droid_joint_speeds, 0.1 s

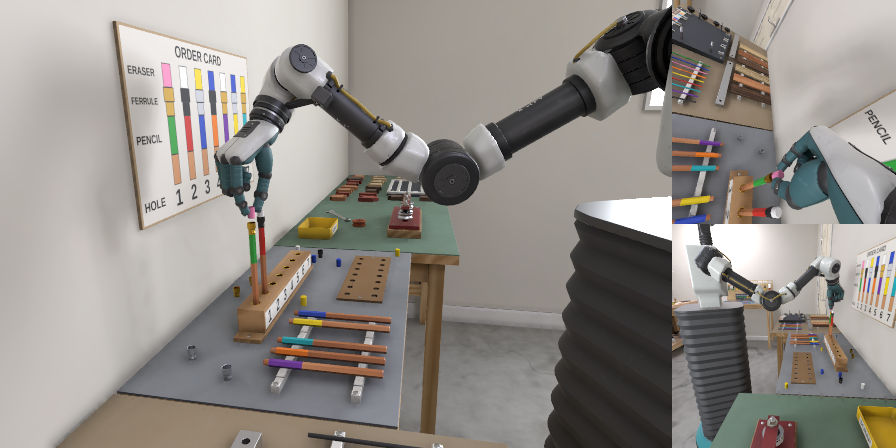R joints 49 17 80 38 -99 -31, 608 -287 1101, 0 0 -100, 79 61 0, 2, tips 15 34 124, 16 58 126, 7 44 71, -10 40 63, -22 40 57. Torso joints 439. Base. Camera 612 414 1254, -20 -95 -26, -98 21 -1

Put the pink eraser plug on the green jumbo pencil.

[-0.06, 0.00, -0.02, 0.00, 0.07, -0.03, 1.00, 0.000, 0.000, 0.000, 0.000, 0.000, 0.000, 0.000, 0.000, 0.000, 0.000, 0.000, 0.000, 0.000, 0.000, 0.000, 0.000, 0.000, 0.000, 0.00]
